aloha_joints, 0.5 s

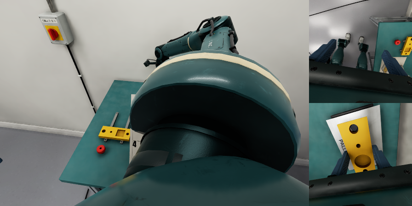R joints 46 92 -82 65 107 -58 135, 270 -697 61, 0 -2 -100, 24 -97 2, 54. L joints 80 8 -66 93 81 -113 82, 416 -21 287, 0 0 -100, 0 -100 0, 110. Torso joints 451. Base. Head -68 44. Camera 60 -76 582, 27 -66 -70, -93 -38 0
[1.404, 0.133, -1.158, 1.627, 1.415, -1.965, 1.428, 1.00, 0.806, 1.598, -1.432, 1.133, 1.864, -1.010, 2.362, 0.49, 0.451, 0.000, 0.000, 0.000, -1.182, 0.776]

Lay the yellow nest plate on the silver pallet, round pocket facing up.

[1.404, 0.134, -1.158, 1.627, 1.415, -1.965, 1.428, 1.00, 0.773, 1.550, -1.454, 1.082, 1.895, -0.961, 2.338, 0.40, 0.451, 0.000, 0.000, 0.000, -1.182, 0.776]
